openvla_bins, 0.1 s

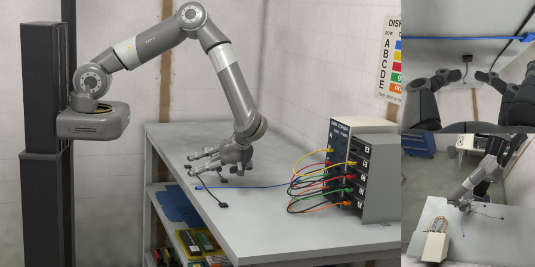R 86 130 1747, -24 57 79, -97 -11 -22, 26, tips 0 -26 158, 30 124 157, 0 24 160, -30 125 157. Base. Camera 613, 5 -97 -26

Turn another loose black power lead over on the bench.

127 132 129 128 130 128 44 128 128 128 128 128 128 128 128 128 128 128 128 128 128 128
